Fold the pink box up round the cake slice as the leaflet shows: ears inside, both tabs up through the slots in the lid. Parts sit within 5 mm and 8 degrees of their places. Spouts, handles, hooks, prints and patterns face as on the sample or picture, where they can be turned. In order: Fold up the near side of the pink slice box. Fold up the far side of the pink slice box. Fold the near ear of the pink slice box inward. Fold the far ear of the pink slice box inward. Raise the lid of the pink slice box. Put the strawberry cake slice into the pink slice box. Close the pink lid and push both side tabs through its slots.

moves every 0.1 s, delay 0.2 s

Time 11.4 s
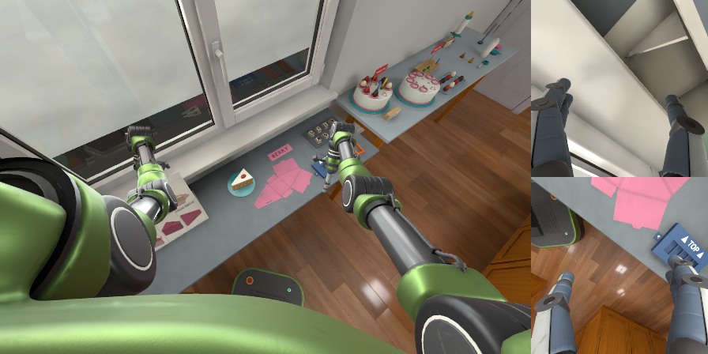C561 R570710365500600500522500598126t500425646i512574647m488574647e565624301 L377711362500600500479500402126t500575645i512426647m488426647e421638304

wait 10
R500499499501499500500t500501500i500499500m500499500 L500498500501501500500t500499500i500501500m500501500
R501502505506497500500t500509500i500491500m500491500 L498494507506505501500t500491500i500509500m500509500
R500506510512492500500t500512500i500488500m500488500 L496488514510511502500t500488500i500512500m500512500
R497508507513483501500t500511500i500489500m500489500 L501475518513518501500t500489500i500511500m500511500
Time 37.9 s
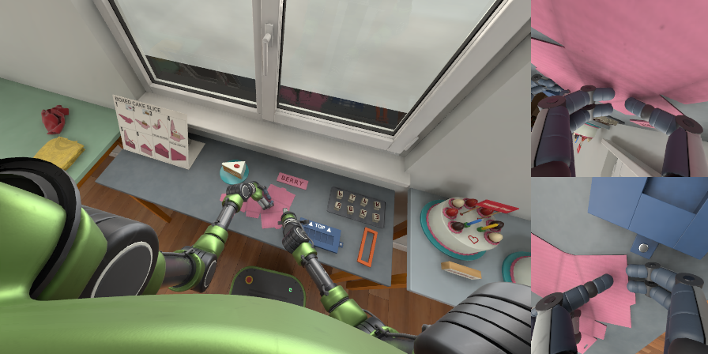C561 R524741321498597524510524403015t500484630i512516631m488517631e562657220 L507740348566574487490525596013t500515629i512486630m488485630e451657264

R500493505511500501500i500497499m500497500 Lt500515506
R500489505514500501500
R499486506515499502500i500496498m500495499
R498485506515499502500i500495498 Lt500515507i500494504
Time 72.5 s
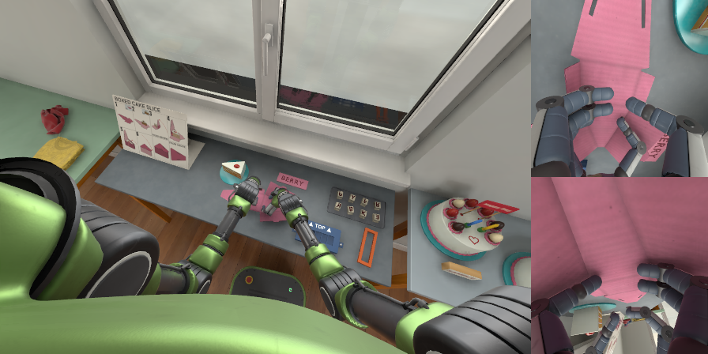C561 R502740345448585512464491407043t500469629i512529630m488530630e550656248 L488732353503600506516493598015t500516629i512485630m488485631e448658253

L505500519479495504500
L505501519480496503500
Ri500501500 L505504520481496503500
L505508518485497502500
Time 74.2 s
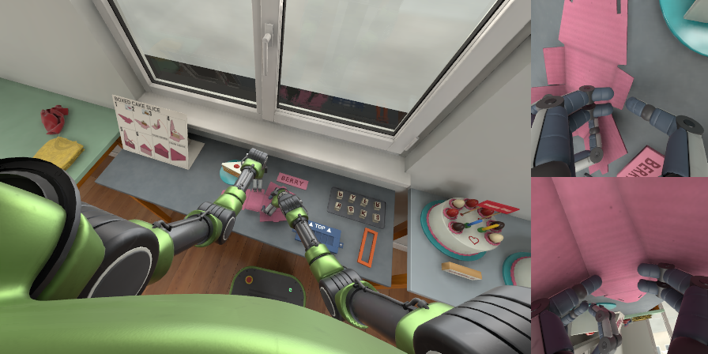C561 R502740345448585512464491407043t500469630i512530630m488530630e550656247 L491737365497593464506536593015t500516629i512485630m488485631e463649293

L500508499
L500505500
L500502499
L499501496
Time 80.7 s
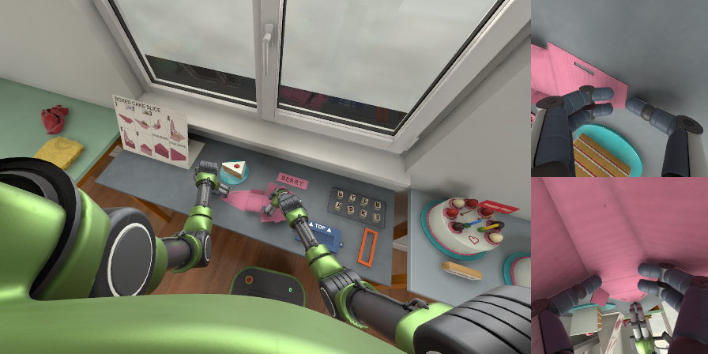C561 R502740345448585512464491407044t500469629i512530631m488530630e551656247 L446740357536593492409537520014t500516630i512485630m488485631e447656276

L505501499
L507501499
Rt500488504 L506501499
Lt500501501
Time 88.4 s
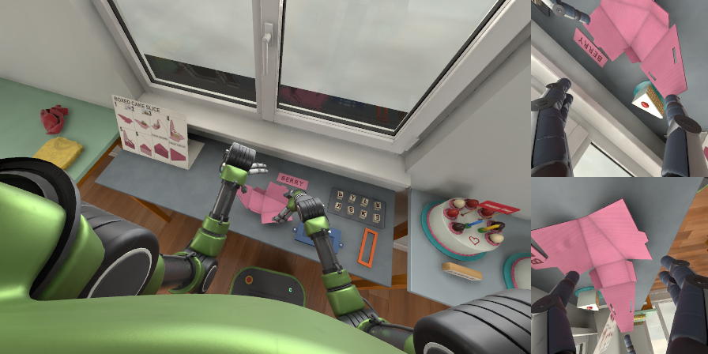C561 R519715328455589510466493406120t500430646i512568647m488568647e558657224 L483687354531588537411540478126t500575646i512426647m488426647e451657261

R534492452501492493500 L496501506502488496500
R532492455501493493500 L495501506502487496500
R525494464501494494500 L495501507502487496500
R517495474501496495500 L495501507502487496500
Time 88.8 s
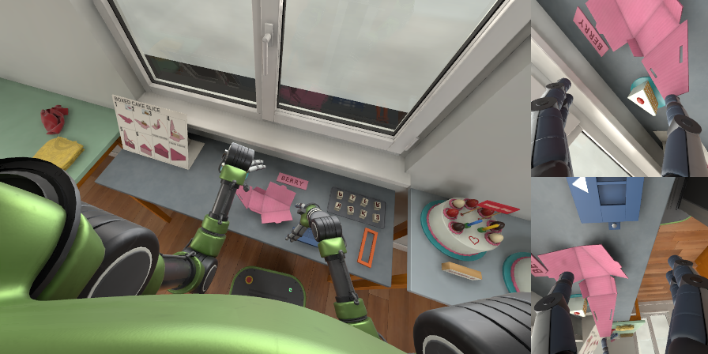C561 R531712311462592508474498403126t500425645i512574647m488574647e560654206 L481688357528585544417545466126t500575646i512426647m488426647e451658261

R509497485 L495501507502487495500
L495501506501487495500
L495501506501486494500
L496501507501486494500
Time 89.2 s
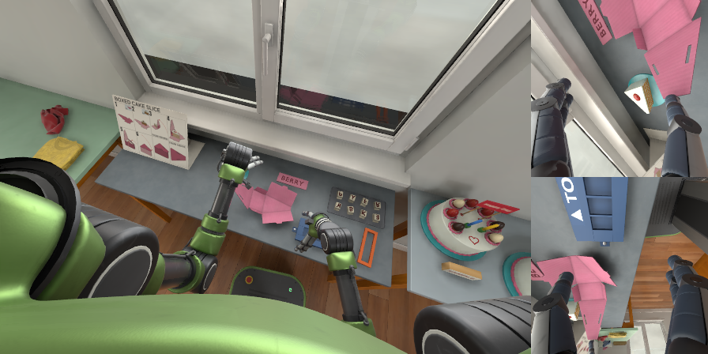C561 R537710303467594508479500402126t500425645i512574647m488574647e559651196 L479688360525583550426550455126t500575646i512426647m488426647e451657262

L496501507501486494500
L495500507501486494500
L495500506501485493500
L495500506501485492500
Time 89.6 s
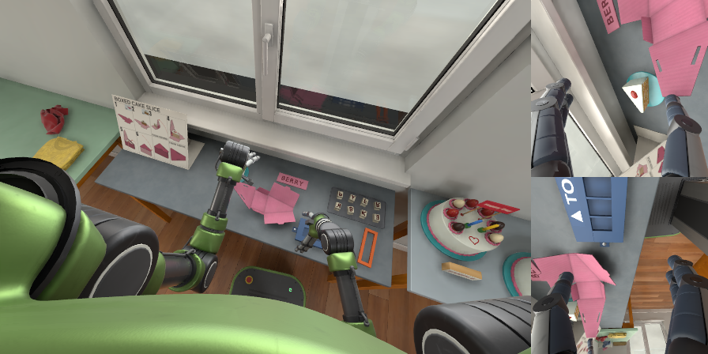C561 R537710303467594507479500402126t500425645i512574647m488574647e559651195 L478689363522581555438555444126t500575646i512426647m488426647e451657263

L495501506500485492500
L495501507500484492500
L495501507499484492500
L496501506499484491500
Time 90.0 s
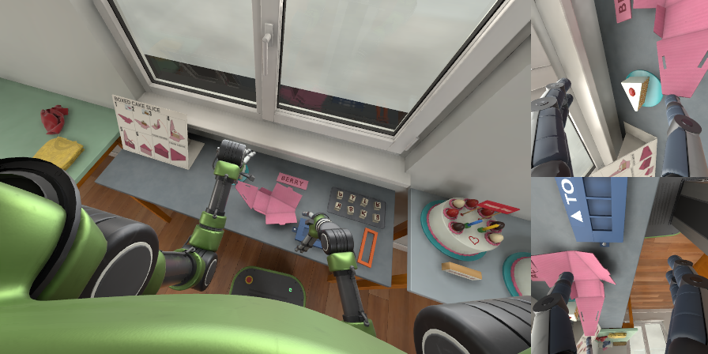C561 R537710303467594507479500402126t500425645i512574647m488574647e559651195 L476689365519578559455560434126t500575646i512426647m488426647e451657264

L496500506499484491500
L495500506499483491500
L495500507498483490500
L495500507497482490500
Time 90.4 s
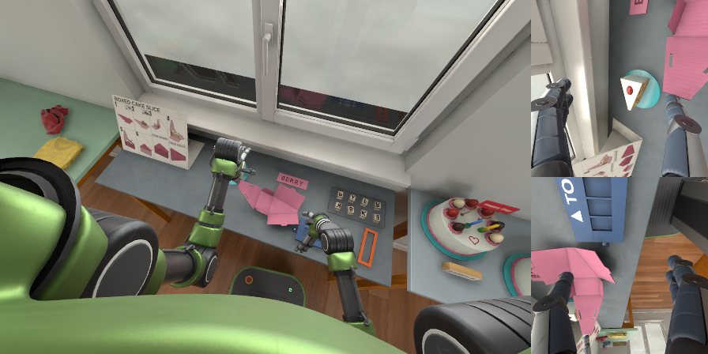C561 R537710303467594507479500402126t500425645i512574647m488574647e559651195 L475690368515578561475563427126t500575646i512426647m488426647e451657265

L495500507496482490500
L496500507496482490500
L496500507496482490500
L496500507495482490500
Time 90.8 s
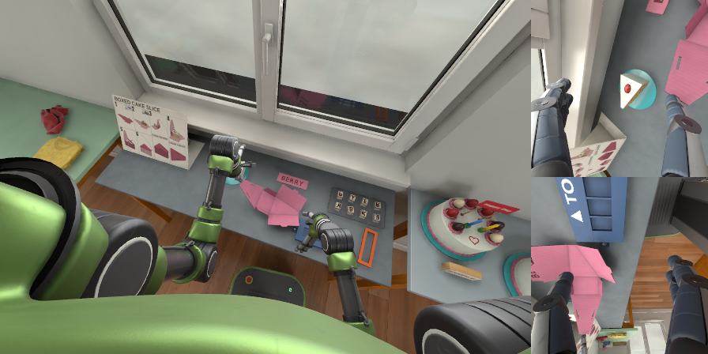C561 R537710303467594507479500402126t500425645i512574647m488574647e559651195 L473690371511578561499562421126t500575646i512426647m488426647e451657268

L495500507494482491500
L495500507493482491500
L495500508493482491500
L495500507493482491500
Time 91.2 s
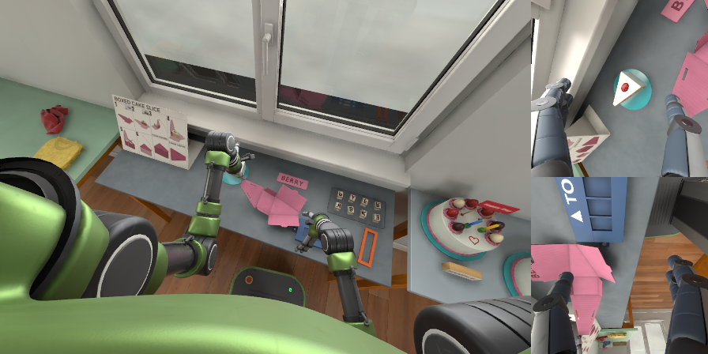C561 R537710303467594507479500402126t500425645i512574647m488574647e559651195 L471690374507581558523555420126t500575646i512426647m488426647e451656272

L495500507492483491500
L495501507492483491500
L495502508491484492500
L495502508491484493500
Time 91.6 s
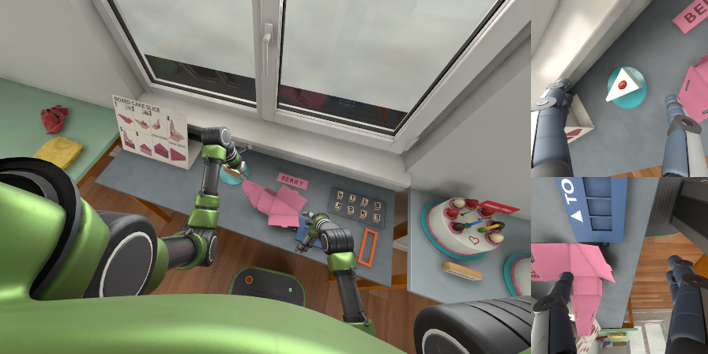C561 R537710302467594507479500402126t500425645i512574647m488574647e559651195 L470691376504586551546544423126t500575646i512426647m488426647e451655277

L496504508490485494500
L496505508489486495500
L495506508489487496500
L495506508489488496500
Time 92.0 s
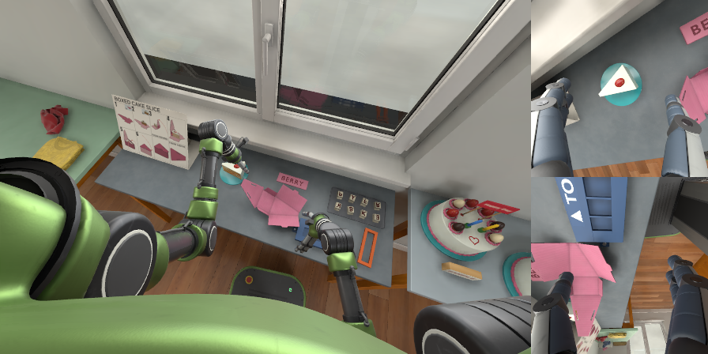C561 R537710302467594507479500402126t500425645i512574647m488574647e559651195 L468692379502591542563531429126t500575646i512426647m488426647e450653283

L495507507489489497500
L495507507488490497500
L495507508488490498500
L496507508488491498500
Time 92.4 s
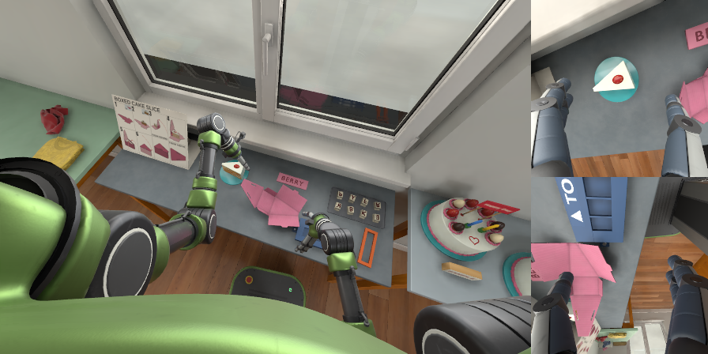C561 R537710302467594507479500402126t500425645i512574647m488574647e559651195 L466695382501596529574519436126t500575646i512426647m488426647e450651290

L496507508487491499500
L496507508487492500500
L495507509487493500500
L495508508487493500500
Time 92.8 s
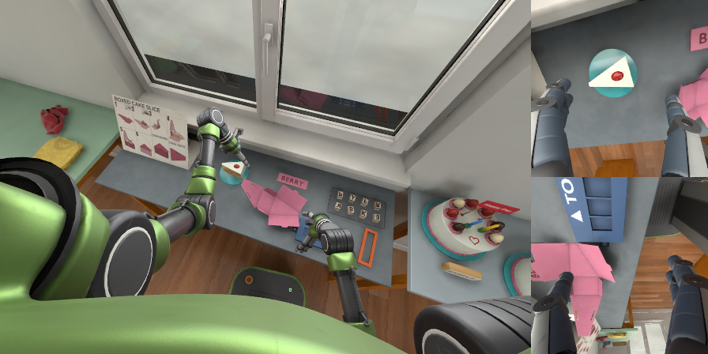C561 R537710302467594507479500402126t500425645i512574647m488574647e559651195 L465698385501599514581507442126t500575646i512426647m488426647e449646299

L495508507491491500500
L495507507495488500500
L495507506499485500500
L495507507500484500500
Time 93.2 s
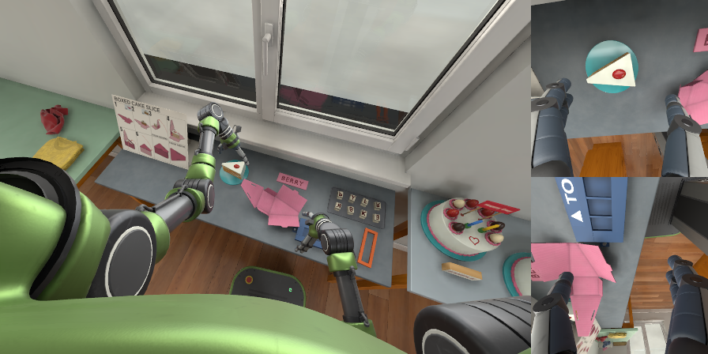C561 R537710302467594507479500402126t500425645i512574647m488574647e559651195 L463701387500600500587500450126t500575646i512426647m488426647e448640309

L496508506501484500500
L496507506501485500500
L497505504501488500500
L498503503500492500500
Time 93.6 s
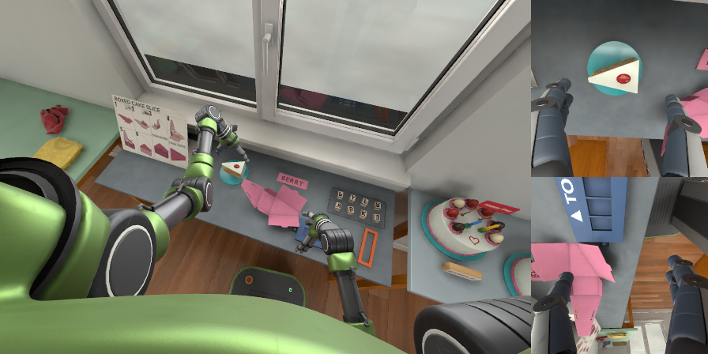C561 R537710302467594507479500402126t500425645i512574647m488574647e559651195 L462703390500600500594500467126t500575646i512426647m488426647e447640310

L499501501500496500500
hold
hold
hold
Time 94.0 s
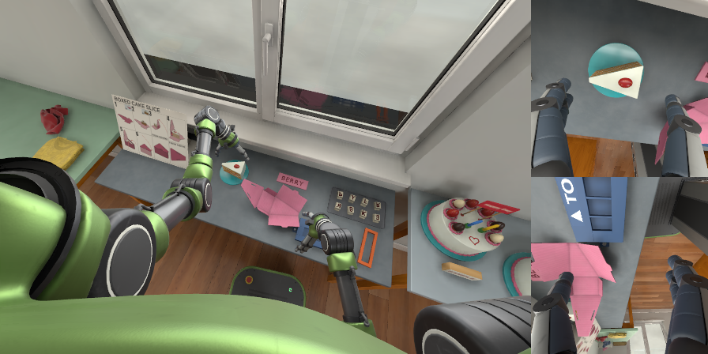C561 R537710302467594507479500402126t500425645i512574647m488574647e559651195 L461705391500600500597500476126t500575646i512426647m488426647e447640310

hold
hold
L500499498
hold
L500498498
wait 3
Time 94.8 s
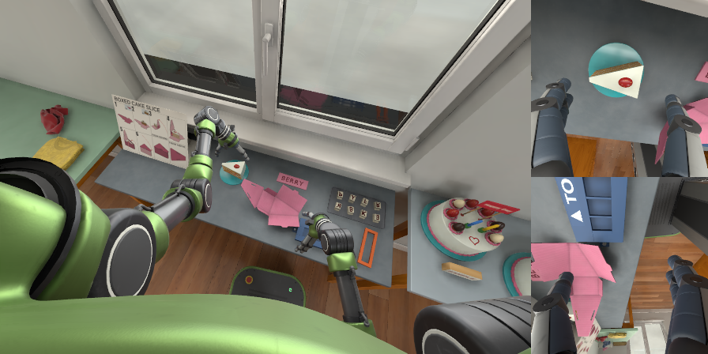C561 R537710302467594507479500402126t500425645i512574647m488574647e559651195 L461705391500600500597500476126t500575646i512426647m488426647e447640309

Ri500501500
Rt500496498i500505498m500505498
Rt500486492i500514492m500514492
Rt500478486i500523486m500523486
Rt500477484i500524484m500524484
Rt500484488
Ri500509493m500509493
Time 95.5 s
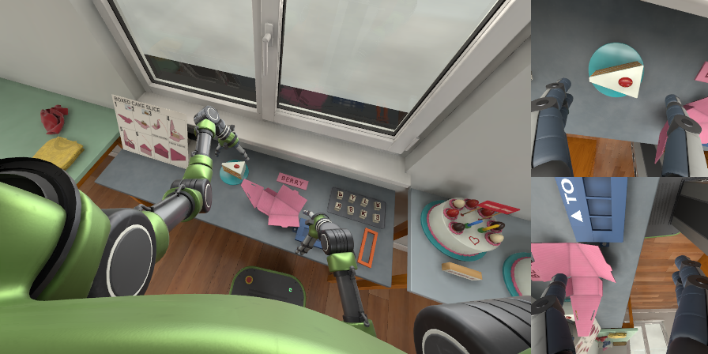C561 R537710302467594507479500402126t500413639i512585641m488585641e559651195 L461705391500600500597500476126t500575646i512426647m488426647e447640309

hold
hold
L499504498t500497500i500503500m500503500
L498511497t500496501i500503501m500503501
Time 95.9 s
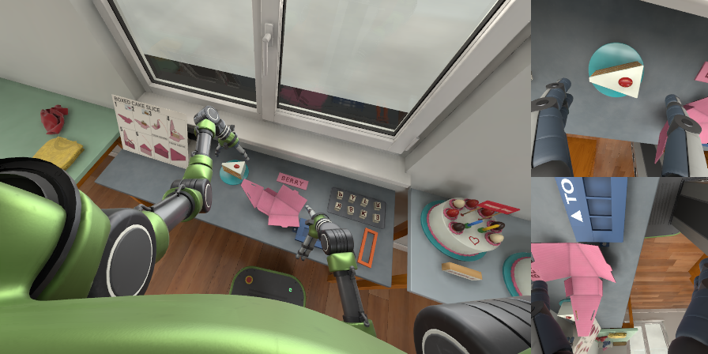C561 R537710302467594507479500402126t500398627i512602629m488602629e559651195 L461705391500600500597500476126t500575646i512426647m488426647e447640309

L496522495500499500500t500497500i500502500m500502500
L496530495t500498501i500501501m500502501
L496534495t500500499i500500499m500500499
L497533496t500499500i500502500m500502500
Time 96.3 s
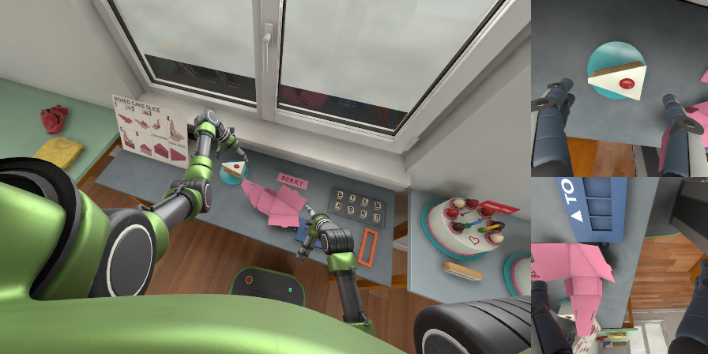C561 R537710302467594507479500402126t500398627i512602629m488602629e559651195 L460710390500600500597500477126t500572646i512429647m488429647e446640309

L498529497t500495501i500504501m500504501
L499525498t500501500i500499500m500499500
L500521498t500502499
L500517499t500499499i500502499m500502499
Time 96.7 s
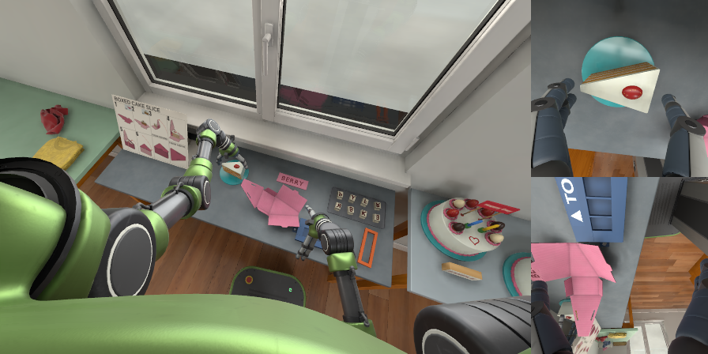C561 R537710302467594507479500402126t500398627i512602629m488602629e559651195 L459721389500600499597500477121t500569647i512431647m488431647e446639311

L500514499t500490499i500510499m500510499
L500510499m500511499
L500506499t500490499i500511499m500511499
L500503498500499500500t500498500i500511500m500512500
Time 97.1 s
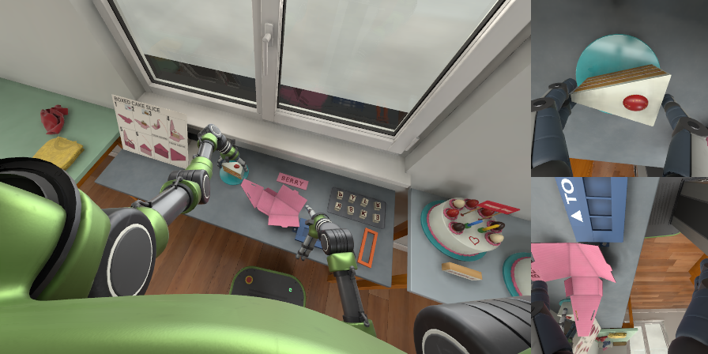C561 R537710302467594507479500402126t500398627i512602629m488602629e559651195 L459727389500600499597500477112t500565646i512436647m488436647e446636314

Lt500503500i500513500m500513500
Li500513501m500514501
Li500513499m500512499
Lt500493502i500502501m500502501
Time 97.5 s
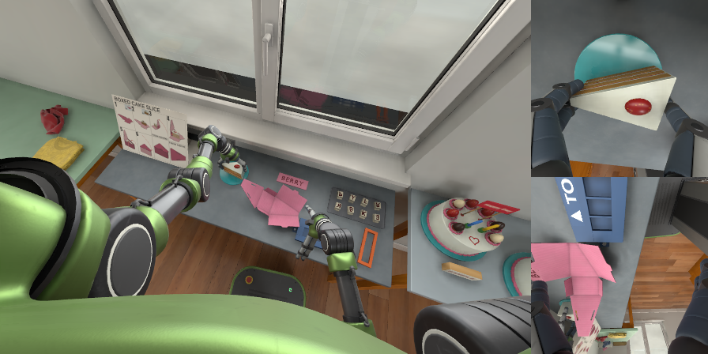C561 R537710302467594507479500402126t500398627i512602629m488602629e559651195 L459729389500600500598500478103t500565645i512445646m488446646e445635316

Lt500488502i500503501m500503501
Lt500484503i500505501m500505501
hold
Li500509501m500509501
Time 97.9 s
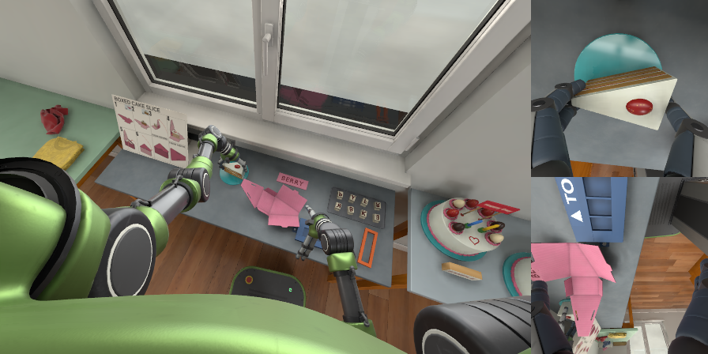C561 R537710302467594507479500402126t500398627i512602629m488602629e559651195 L459729389500600500598500478101t500564645i512445646m488447646e445635315

Lm500508501
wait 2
L500497499
L500495499
L501489499
L502483498500501500500
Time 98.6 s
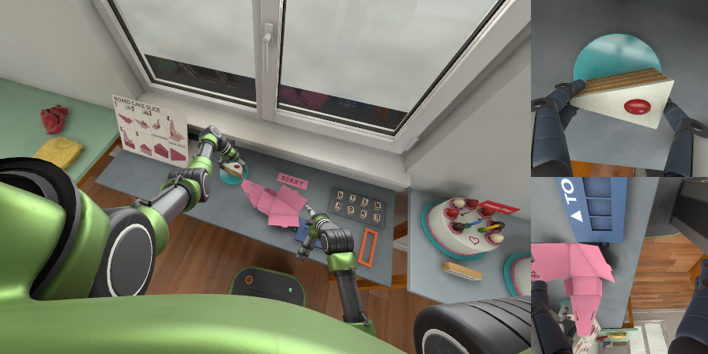C561 R537710302467594507479500402126t500398627i512602629m488602629e559651195 L459728389500600500598500478099t500562646i512446647m488447647e445635315

L505476495501503500500
L509470492501506500500
L514464488500509500500
L516459486500511500500
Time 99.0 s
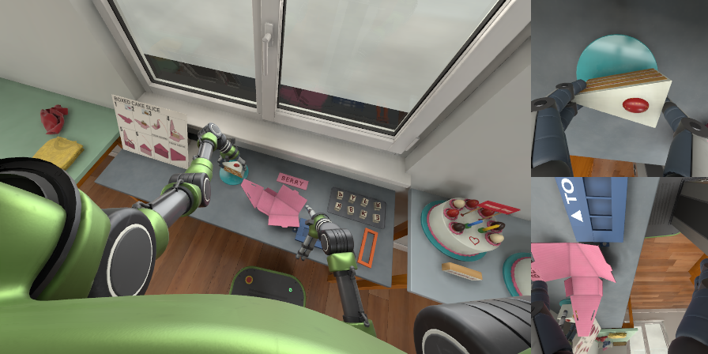C561 R537710302467594507479500402126t500398627i512602629m488602629e559651195 L459724389500600500597500477096t500560646i512447647m488448647e446638312

L516455486500513500500
L515454486500513500500
L514456488501513500500
L512460489504511499500
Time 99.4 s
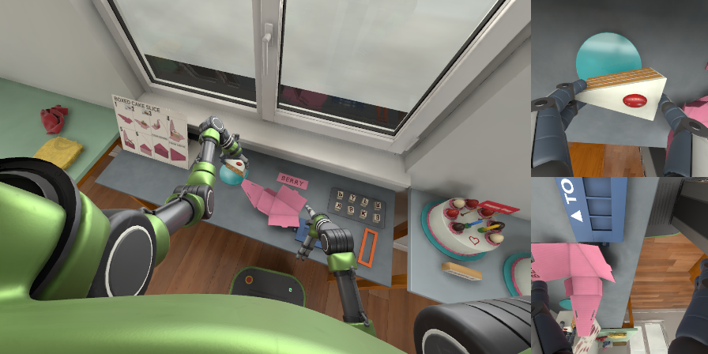C561 R537710302467594507479500402126t500398627i512602629m488602629e559651195 L464711385500600501594500465095t500560646i512447647m488448647e448643305

L510465490508508499500
L509470489512505498500
L509475489513504498500
L509479489513505498500
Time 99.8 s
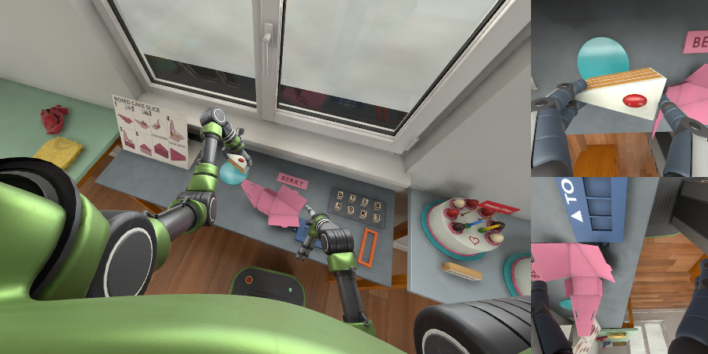C561 R537710302467594507479500402126t500398627i512602629m488602629e559651195 L469697381501600505588502453095t500560646i512447647m488448647e450646300

L509483490512507499500
L509487491511508499500
L509491491510508500500
L509493491509509501500
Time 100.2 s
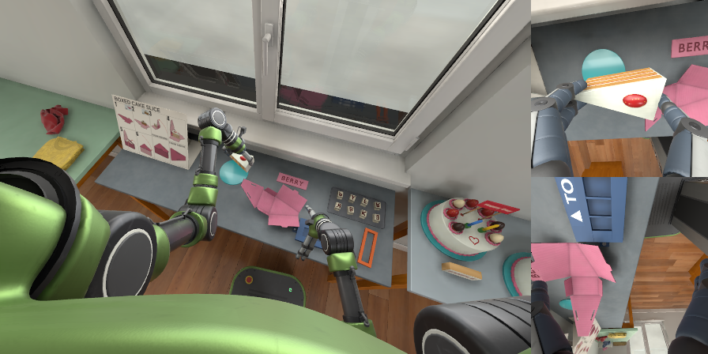C561 R537710302467594507479500402126t500398627i512602629m488602629e559651195 L472689378504598521585508448095t500560646i512447647m488448647e450650292

L509495491509510501500
L509497490509511502500
L509498490509511502500
L509499490508512503500
